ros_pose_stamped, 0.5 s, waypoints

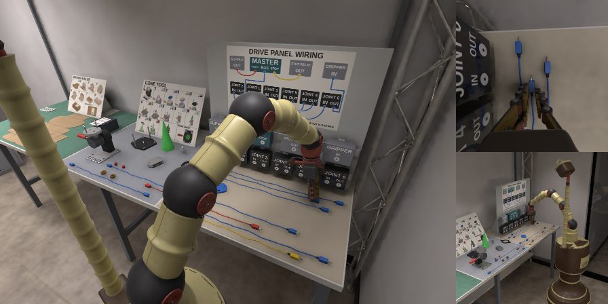R 726 -76 25, 5 -18 -98, -97 -25 0, 13. Base. Camera -60 -323 736, 62 58 -54, 67 -74 -3
pose: {position: {x: 0.7262, y: -0.0765, z: 0.0248}, orientation: {x: 0.787, y: -0.609, z: 0.074, w: 0.058}}
gripper: {position: 0.0127}
base: {forward: 0.0000, left: 0.0000, turn_left: 0.000}

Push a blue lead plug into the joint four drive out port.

pose: {position: {x: 0.7264, y: -0.0761, z: 0.0388}, orientation: {x: 0.787, y: -0.609, z: 0.074, w: 0.058}}
gripper: {position: 0.0002}
